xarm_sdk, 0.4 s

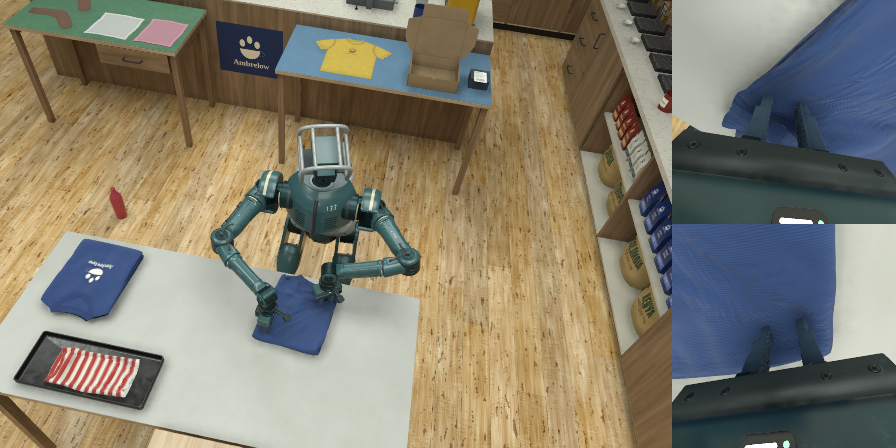R 542 -91 822, 1 0 -100, 100 -6 1, 30. L 385 106 822, 1 0 -100, 54 -84 1, 29. Base. Camera 1532 227 2618, -66 -7 -75, -18 98 7
right.set_servo_cartesian([541.8, -91.0, 822.2, 179.6, 0.2, 86.6])
right.set_gripper_position(235)
left.set_servo_cartesian([384.9, 105.5, 821.7, 179.5, -0.4, 33.0])
left.set_gripper_position(226)
base.move(0.0, 0.0, 0.0)

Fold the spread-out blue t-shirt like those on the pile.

right.set_servo_cartesian([539.5, -85.7, 819.9, 179.6, -0.1, 91.5])
right.set_gripper_position(236)
left.set_servo_cartesian([365.9, 96.2, 819.8, 179.5, -0.3, 37.4])
left.set_gripper_position(228)
